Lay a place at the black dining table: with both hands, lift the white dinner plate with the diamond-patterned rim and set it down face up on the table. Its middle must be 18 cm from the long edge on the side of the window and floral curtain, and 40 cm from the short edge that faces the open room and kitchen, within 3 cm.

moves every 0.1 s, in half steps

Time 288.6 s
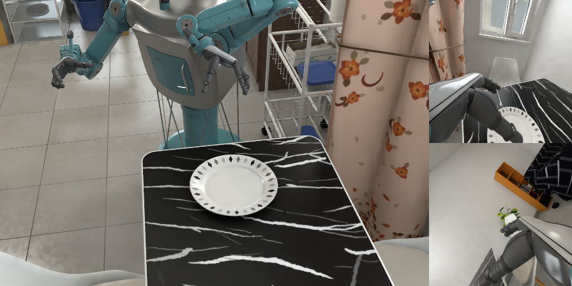C539 R384699589573484433434509426096t515488623i521606624m504606625e364751696 L505686542499565424400498500096t515512623i521394624m504394625e546638590

hold
R498508499 L498506499
R497524498e496518499 L498522496e493512503
R498542496501500498500e492540497 L498540496501500498500e493528503
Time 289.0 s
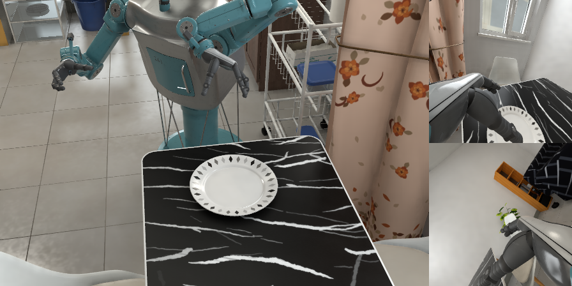C539 R384703589573485433434509426096t515488623i521606624m504606625e363753697 L505690542499565424400498500096t515512623i521394624m504394625e546639590

R498552496e492550497 L498552496e494540498
R500550500e496548499 L498550499e497542498
R502546501e496548499 L500546500e497540498
R502542501e496548495 L494546494503500499500e492540494
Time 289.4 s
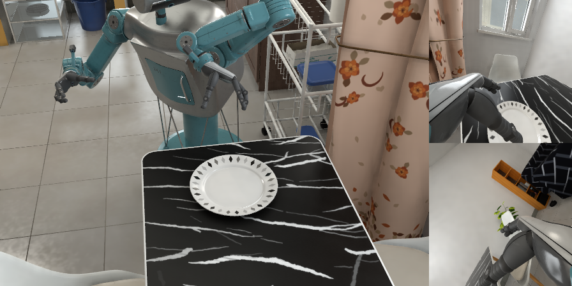C539 R384714589573484433434509426096t515488623i521606624m504606625e362763696 L504701541499565424400499500096t515512623i521394624m504394625e544648590

R502528501e493546488 L492542490504500498500e491540492
R502510504499500502500e491532484 L496524495e496532495
hold
L502498501
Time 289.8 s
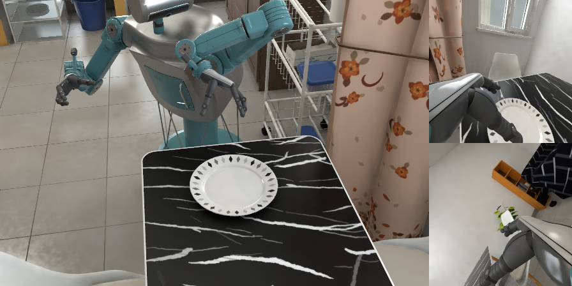C539 R384716589573484433434508426096t515488623i521606624m504606625e361770694 L503705540500566425400499500096t515512623i521394624m504394625e544654589

hold
hold
R500502500
Rt509506502i501505498m500502500
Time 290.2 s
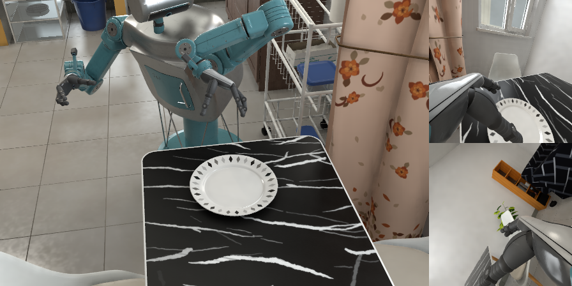C539 R384716589573484433434508426096t515488623i521606624m504606625e361770694 L504705540500566425400499500096t515512623i521394624m504394625e544654589

Rt535528501i505519490m500514497
Rt555561487i509530481m501532489
Rt544585466i511534472m501541479
Rt520569465m501534476
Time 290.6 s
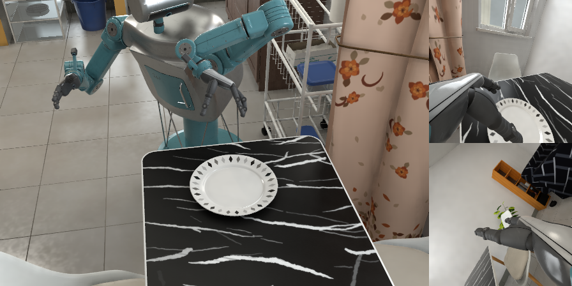C539 R384716589573484433434509426068t575558605i531638603m505645610e361770694 L504705540500566425400499500096t515512623i521394624m504394625e544654589

Rt499541477i505513485m501519482
Rt497516489i502506492
Rt496509494
Rt497505497 Lt500499500i500501500m500502500
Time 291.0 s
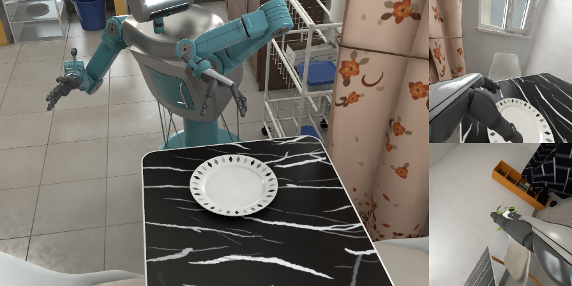C539 R384716589573484433434509426050t571586587i534646593m506657597e361770694 L503705540500566425400499500096t515512623i521394624m504394625e544654589

R506498494501498496500 L502500494504500501500t500493501i500507501m500507500
R512494489501494488500 L506498487509500504500t500488501i500512501m500512500e509502508
R527490477503490478500t499500500 L514496476515500510500t500485501i500514501m500512500e522506517
R542484466504484465500 L521494466522500514500t500487500i500512500m500512500e530514520
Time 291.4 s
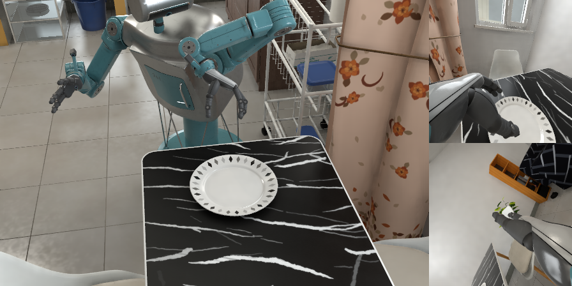C539 R388714586574476437439517422049t569588586i534646593m506657597e363771690 L505704537496572431400495500075t515498625i521409626m504407625e546655590

R555480453507478457500 L529496452530502520500t500488500i500511500m500512500e535524516
R565476445509472451500 L533496443533506522500t500487500i500511500m500512500e540536505
R577474443513470448500e543502413 L538498439531510526500t500487500i500511500m500512500e537536503
R579478442516470451500e522488423 L541504438528514526500t500489500i500512500m500512500e532536499
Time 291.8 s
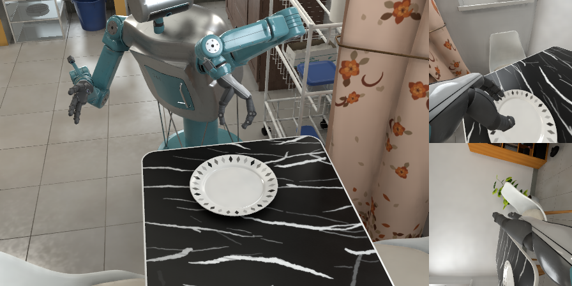C539 R403708575573454450467541415049t569588586i534646593m506657597e372774673 L512704525479584451403477502046t515483625i521423626m504422625e554661592

R583480445518470455500e499474432 L543510440524516526500t500491500i500512500m500512500e532544492
R584484446521468458500e490466436 L544518441521518526500t500492500i500506500m500505500
R589490446523468462500e490462436 L547526440517518526500t500497500i500504500m500505500
R590494447526470465500e493456435 L546532442513520523500t500500499m500501500
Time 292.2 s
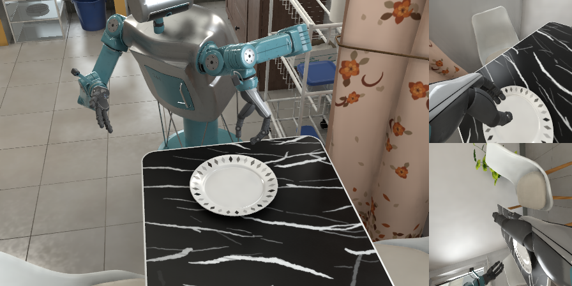C539 R421704564567439458503559419049t569588586i534646593m506657597e371767658 L521709513457584468410458509029t515475625i521432626m504431625e560672589

R591498450528470468500e493452435 L544538445510520521500t500496499i500505499m500503499
R593504451531472472500e504452436 L544544448508520520500t499500500i500501500m500501500
R594512452533474476500e527464438 L542550451505518518500t500498500i500502500m500501500
R598516455535474480500e539466442 L541552453502518516500t501493499i500504499m500503500
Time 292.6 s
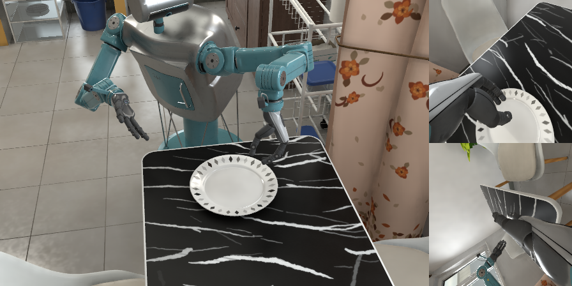C539 R442705553563436457531572438049t569588586i534646593m506657597e373758644 L530718503441578480419444519026t515474624i521434625m504432625e563684584

R597522456537476484500e529454442 L539556456501518513500t500499500i500499500m500501500
R594526460537480488500e516440443 L538558458501518510500
R587530464534484492500e513438448 L534554463499516509500
R574530468531488494500e516440455 L528548468499514509500m500499500
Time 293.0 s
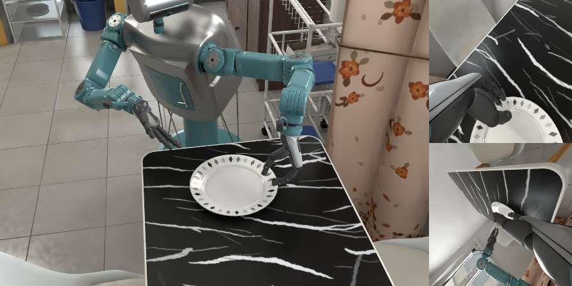C539 R461711545565442451545581463049t569588586i534646593m506657597e379747633 L537730495433573489427437529024t515473624i521433625m504433625e563693579

R560526475526492498500e517448463 L523540477498512506500
R546522478520496499500e516456472 L518532481499510502500
R532516485514498500500e512466479 L513522487499506502500t500501500
R518510491509498501500e506476487 L507516493
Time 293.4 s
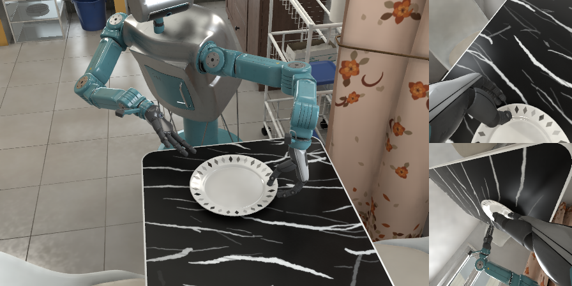C539 R470715541565447446548584475049t569588586i534646593m506657597e382738626 L540736492430571493431436534025t515473624i521433625m504433625e562698576

R508504496e503488492 L502506497
R503500499
hold
hold
hold
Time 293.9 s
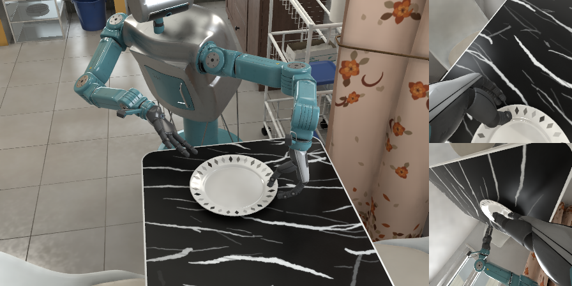C539 R471716541566449445547585477049t569588586i534646593m506657597e382736625 L540736491430571493431436534026t515474624i521433625m504433625e562699576

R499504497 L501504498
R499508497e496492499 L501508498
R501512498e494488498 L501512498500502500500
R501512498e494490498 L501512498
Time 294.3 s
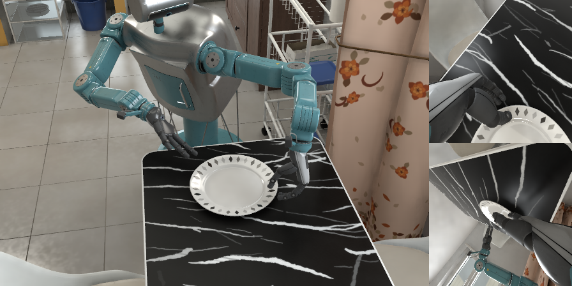C539 R471717540566449445547585477049t569588586i534646593m506657597e382735625 L541738491430571493431436534026t515474624i521433625m504433625e562699576

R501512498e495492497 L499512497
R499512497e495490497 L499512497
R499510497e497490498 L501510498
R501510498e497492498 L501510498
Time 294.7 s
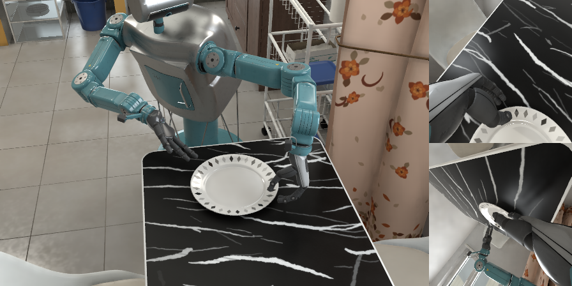C539 R471720540566448445547585477049t569588586i534646593m506657597e381733625 L541740491430571493432436534026t515474624i521433625m504433625e561699575

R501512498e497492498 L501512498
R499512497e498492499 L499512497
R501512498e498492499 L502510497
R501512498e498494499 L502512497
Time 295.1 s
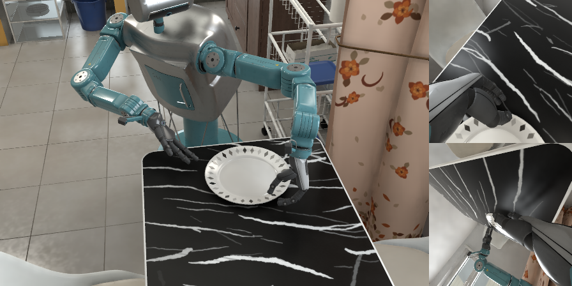C539 R472722539566448445547585477049t569588586i534646593m506657597e380732625 L541743490430571493432436534026t515474624i521433625m504433625e561700575

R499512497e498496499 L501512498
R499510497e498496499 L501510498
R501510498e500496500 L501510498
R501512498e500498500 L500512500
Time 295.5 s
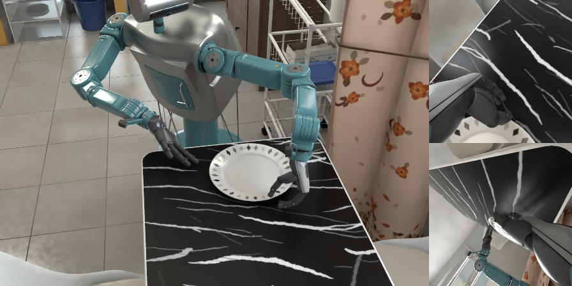C539 R472725539566449445547585477049t569588586i534646593m506657597e380731624 L541745490430571493432436534026t515474624i521433625m504433625e561701575

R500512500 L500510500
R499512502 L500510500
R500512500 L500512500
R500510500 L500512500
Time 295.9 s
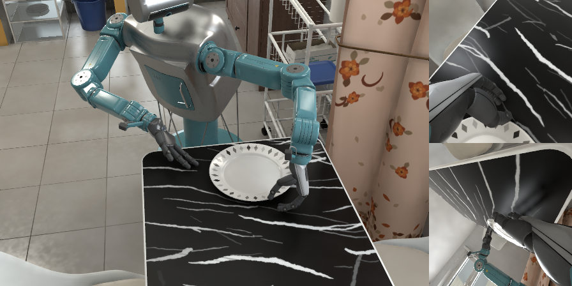C539 R472727539566449445547585477049t569588586i534646593m506657597e380732625 L541748490430571493432436534026t515474624i521433625m504433625e561700575

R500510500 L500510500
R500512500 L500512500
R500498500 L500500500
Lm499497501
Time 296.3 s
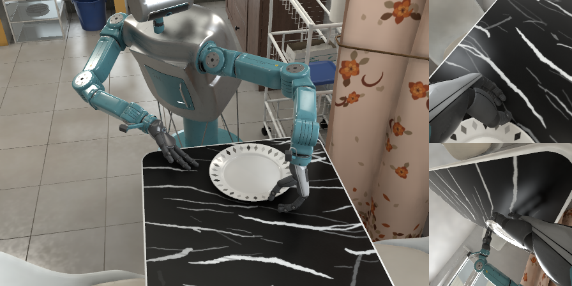C539 R472728539566449445547585477048t569588586i534646593m506656598e381734625 L541748490430571493431436535025t515474624i521433625m505435624e561700575

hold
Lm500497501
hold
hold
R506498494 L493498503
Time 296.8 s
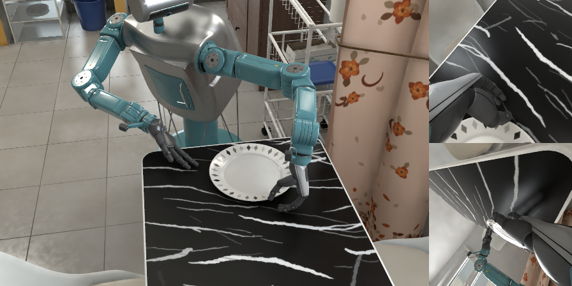C539 R472728539566449445547585477049t569588586i534646593m506657597e381733625 L541748490430571493431436534026t515474624i521433625m504433625e561700575

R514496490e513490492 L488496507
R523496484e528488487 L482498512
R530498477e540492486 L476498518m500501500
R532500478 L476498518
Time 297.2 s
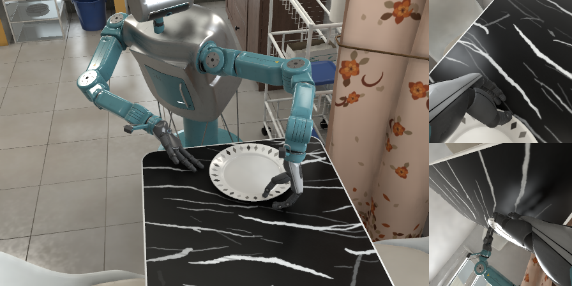C539 R476727536566448446547585477049t569588586i534646593m506657597e386732623 L538748492430571493431436534027t515474624i521433625m504431626e562697577

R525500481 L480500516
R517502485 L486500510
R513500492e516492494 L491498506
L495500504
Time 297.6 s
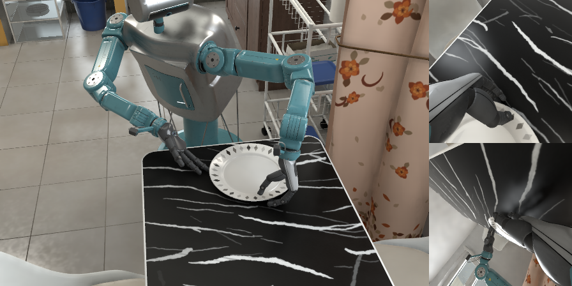C539 R481727533566449445547585477049t569588586i534646593m506657597e393732622 L534748495430571493431436534026t515474624i521433625m504432626e563695579

R501500498
hold
hold
R495498504 L504498493
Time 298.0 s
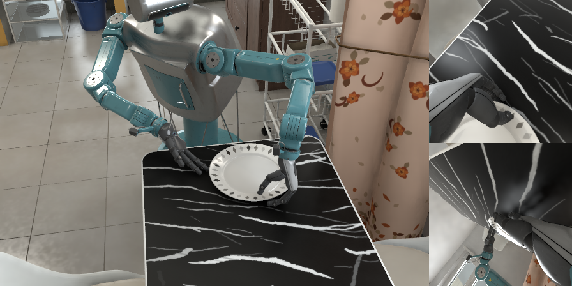C539 R480727533566449445547585477049t569588586i534646593m506657597e393732621 L534747495430571493431436534026t515474624i521433625m504432626e563694579

R489498509 L510498485
R488498518500496500500 L521498483500498500500
R493496529 L535498487500496500500
R502496540500494500500 L551496503500494500500
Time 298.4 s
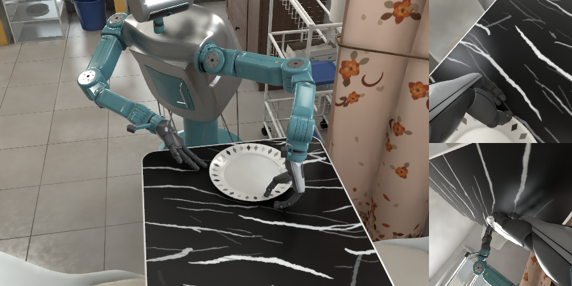C539 R479727537567449447547585478049t569588586i534646593m506657597e387730622 L540747492430571492431435533026t515474624i521433625m504432626e562697577

R509498547500492500500 L563498521498494499500
R518500545500492500500 L564498538498494499500
R524502540500494500500 L558500550500494500500
R530504527500494500500 L544502553501494498500
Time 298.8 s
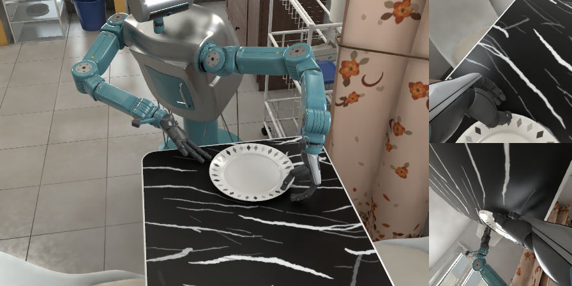C539 R483727546570449450549585480049t569588586i534646593m506657597e383721621 L553747500431571488429436530026t515474624i521433625m504432626e566689585

R532502514 L528504552501494498500
R532502499 L506504545
R533500491500498500500 L490502537502498501500
R531500487 L481502526
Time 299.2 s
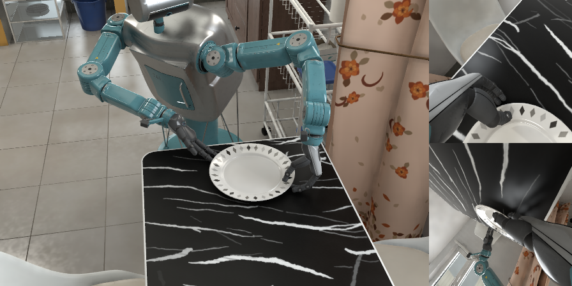C539 R490727546570448451549585481049t569588586i534646593m506657597e388722620 L553747509431571487428436528026t515474624i521433625m504432626e568683594

R524502485 L479500517
R519500489 L483500511
R513500492 L489500505
Rm500499502 L493500503
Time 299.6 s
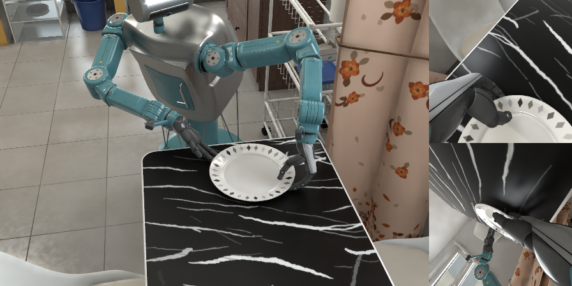C539 R493728544571449451549585481050t569588586i534647592m506658596e393727620 L550748511431571487428436528027t515474624i521431626m504432626e568681596

Ri500499502m500499503
hold
Rm500498503 Li500503499
Li500504499m500501499
Lt500498500i500503499
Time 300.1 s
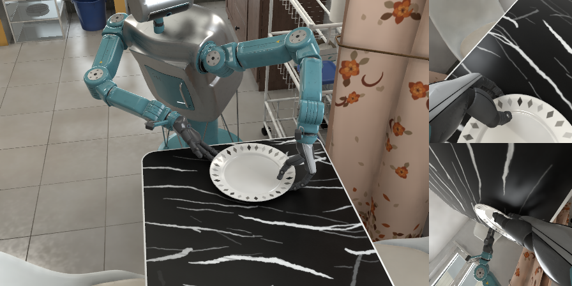C539 R493728544571449451548586482049t569588586i534646593m506657597e393727620 L550748511431571487429436528028t515474624i521430626m504432625e568681596

Lt500496501i500502500
Lt500496500i500501500
Lt500496500m499500500
Rm500498502 Lt500495500m500501500
Ri500500499 Lm500501500
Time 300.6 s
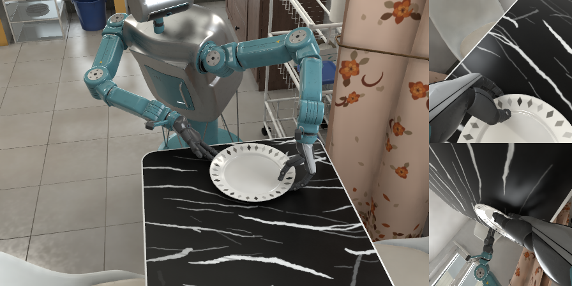C539 R493728544571449451549585481049t569588586i534646593m506657597e393727620 L550748511431571487429436528023t515469624i521430626m504431625e568681596

Lt500496500
Lt500496500
Ri500500499 Lt500496500
Lt500496500
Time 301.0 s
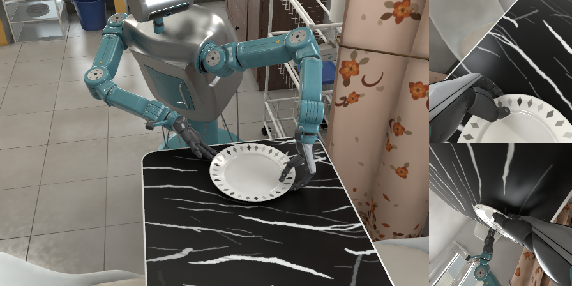C539 R493728544571449451549585481048t569588586i534645594m506656598e393727620 L550748511431571487429436528018t515464625i521429626m504431626e568681596

Ri500500498 Lt500496500
Ri500500498 Lt500496500m500501500
Ri500501497m500500501 Lt500496500
Ri500501496 Lt500497498i500505499m500502499
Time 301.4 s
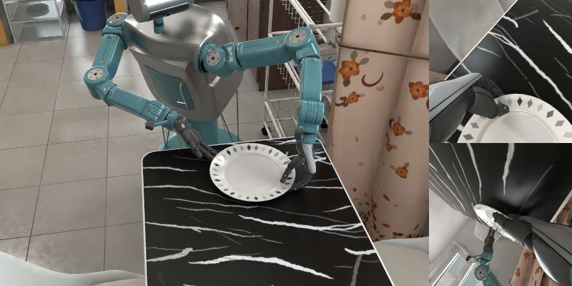C539 R493728544571449451549585481048t569588586i534645594m506657598e393727620 L550748511431571487429436528014t516459625i521429626m504431626e568681596

Ri500502495 Lt501487494i499513497m500506498
Ri500502495 Lt503476487i499521493m500511496
Ri500501498 Lt504471482i499525490m501512495
Ri500499502 Lt503478486
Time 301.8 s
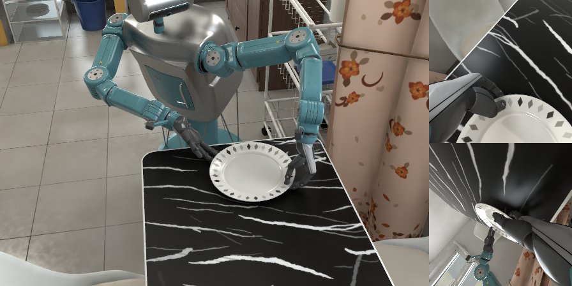C539 R493728544571449451549585481050t569588586i534648589m506658597e393727620 L550748511431571487429436528000t517447619i521436624m504437624e568681596

Ri500499504 Lt503480488
R502494501m500498503 L500494500m500508497
R502490501 L500490500
R502482501m500497503 L499482502
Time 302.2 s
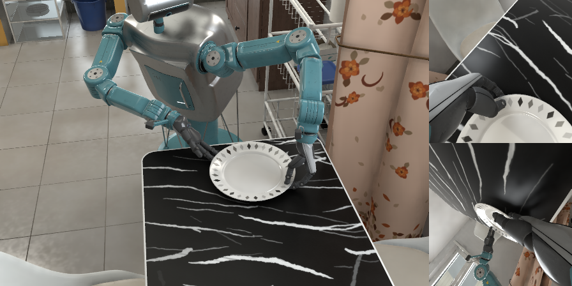C539 R493727544571449451549585481050t569588586i534647592m506658597e393726620 L550747511431571487429436528000t517447619i522436624m504437624e568681596

R502474501 L499474502
R500462500m500497503 L499464502
R500456500i500499501 L500458500
R502456501 L500456500
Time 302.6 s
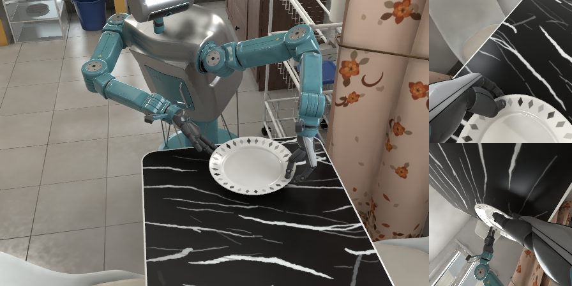C539 R493720544571449451549585481049t569588586i534647592m506657597e392717618 L550740511431571487429436528000t517447619i522436624m504437624e567679597

R502462501i500499502 L500460500
R500470500 L502468501e501500506
R500480500m500498504 L500480500
R500488500 L500490500
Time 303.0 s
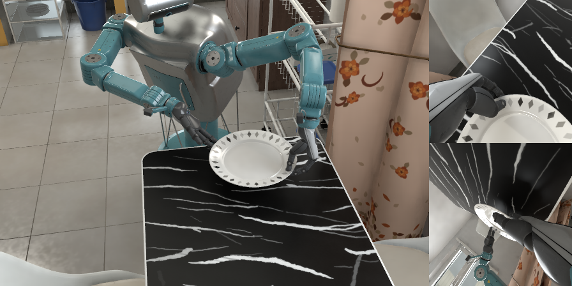C539 R493714544571449451549585481049t569588586i534647592m506657597e392711618 L550734511431571487428436528000t517447619i522436624m504437624e567678598

hold
Ri500499502
hold
L498498499
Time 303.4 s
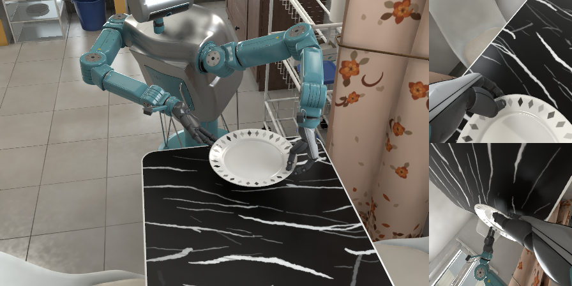C539 R493713544571449451549585482049t569588586i534646594m506657598e392710618 L550734511431571487428436528000t517447619i522436624m504437624e567678598

R495498497500502500500 L490498493
R488498489500504500500 L481500485500504500500
R473498479498506499500i500500499 L465500467498506499500
R461500469499508497500m499499502 L448500451498510499500
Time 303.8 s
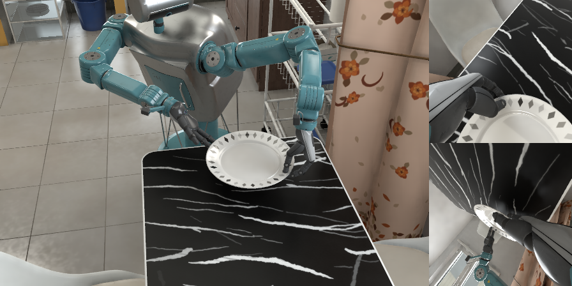C539 R490713542570450449548586480048t569588586i534645595m506656599e391710618 L546733507431571489429436530000t517447619i522436624m504437624e566679594

R451500462499512497500i500500498 L436500441500512500500
R452500461498512499500i500501497 L434498437500512500500
R458500465498510499500i500501496m500499500 L441500444500510500500
R464504471499508497500i500502495m500500499 L449504454499508502500
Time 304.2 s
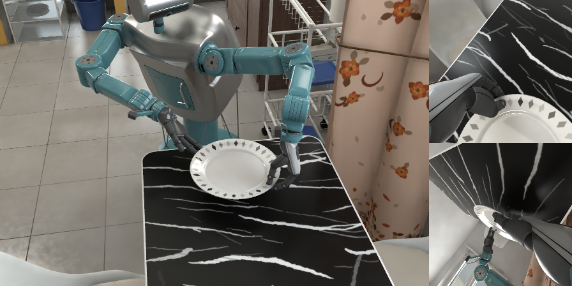C539 R480714533566450444546586477048t569588586i534645595m505656600e388714619 L533734495430572495432436535000t517447619i522436624m504437624e561687579

R469502474499508497500i500502496m500500499 L456506458499506502500
R469506474498508499500i500502499m500501498 L459508461497506501500
R470510473498508499500 L459512461498508499500e456480461
R470512473498508499500i500499502m500501497 L456512458500508500500e443464459
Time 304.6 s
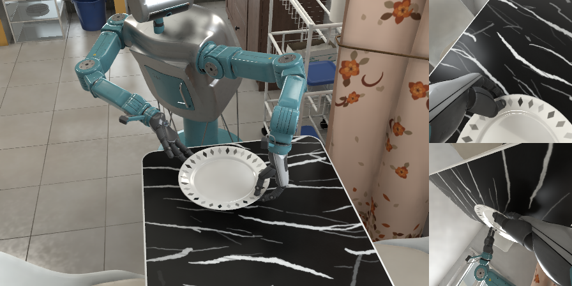C539 R473716528563449441545586474049t569588586i534647591m505655600e387718619 L525736487430571498434436539000t517447619i522436624m504437624e554688570

R464516471499510497500m501501497 L447514450499508502500e427466451
R457522464499512497500m501501496 L438520442497510501500
R456528461498510499500m501502495 L436528441498510499500
R465528467498508499500m500501496e515526503 L445532449498508499500
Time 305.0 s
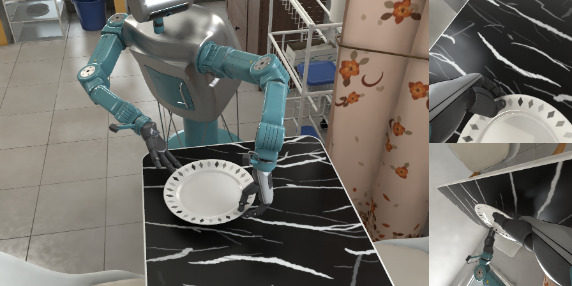C539 R464721520558449437543585471050t569588586i534647592m506658596e389725620 L512741475430571503437436543000t517447619i522436624m504437624e537685558

R476526479500506500500 L461528464497506501500t502481489m500509496
R483522486500506500500m499499501 L474524478497504501500
R491518492i500498503m499498503 L486520488
R497514498i499497504m500498505 L493514496500502500500
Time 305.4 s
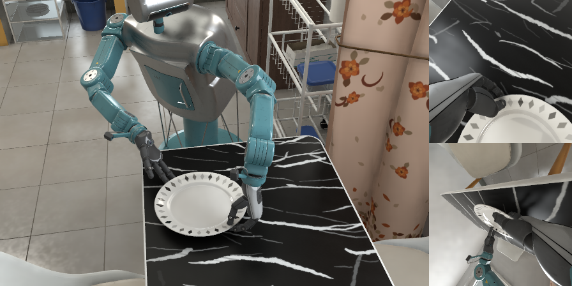C539 R460726516556449434542586470051t569588586i535648590m506658593e391728621 L506746470430571505438436545000t517447619i522436624m504437624e528690553

R502508501m500497505e502504501 L498508499
R502506501i499497504m500498504 L500506500
L500506500
R502500501i500498503m500499503
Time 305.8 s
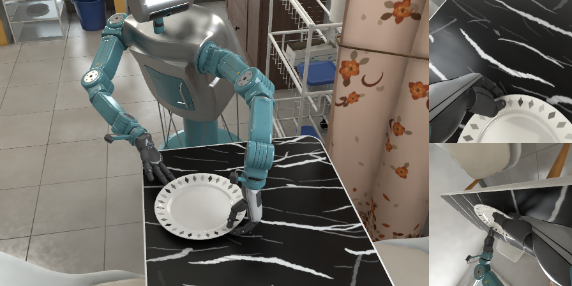C539 R460728516556450434542586470049t569588586i534646593m506658596e391729621 L506748470430571506438436546000t517447619i522436624m504437624e527691552

R501500503e498496499 L499500502
Re496494499
R494498506
R491498511 L500496500
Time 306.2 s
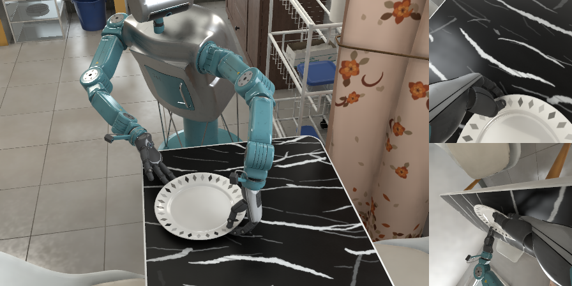C539 R460728517556450434542586470048t569588586i534645595m506657598e390728621 L506749470430571506439436545000t517447619i522436624m504437624e527691552

R484496516i500501499 L503492499
R480492523 L507490497497498501500
R474486528i500501499 L515492496496496499500
R472478534m499500499 L524498492496494499500
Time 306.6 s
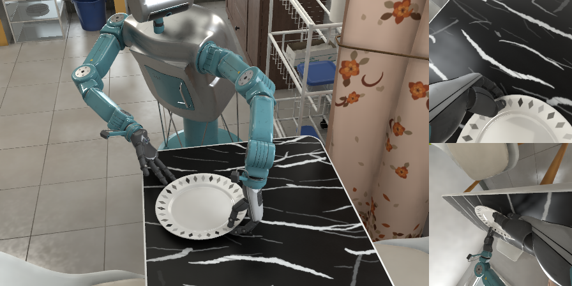C539 R455726521555449434542585469048t569588586i534646594m506655600e381725622 L507747469430571504438436546000t517447620i522436624m504437624e528691552

R473462540m500502498 L535500487496492499500
R477446545i500500499 L546500485493488500500
R479436553 L558498486491486499500
R481434562 L568498485489482498500
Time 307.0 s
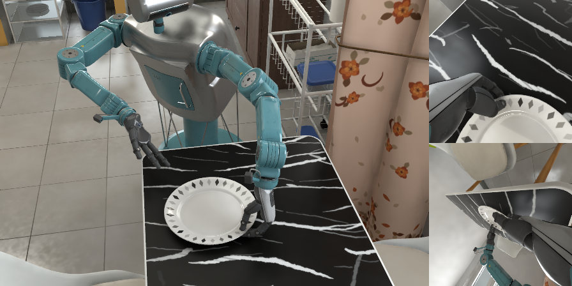C539 R450716531555449434542585469048t569588586i534644596m506657598e369707626 L517747466430571495434438543000t517447620i522436624m504438624e530692553

R480440566 L571500487489480498500
R482446567 L573500488490480501500
R483458558 L575498492491480499500
R486470546 L575500495491480499500
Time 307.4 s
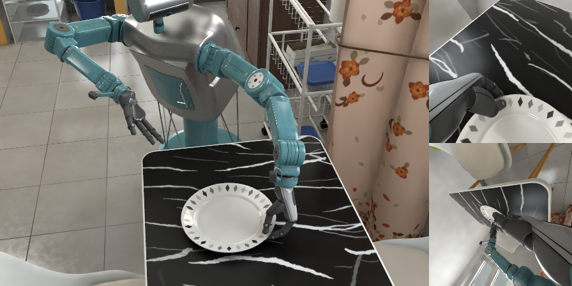C539 R446705545555449434542585470048t569588586i534643597m506657598e361688634 L532747464432571481428441537000t517448620i522436624m504438624e536694555

R493482529 L574500497491478499500
L575500499492478497500
L574498504494478498500
R500500500 L575498507494478498500
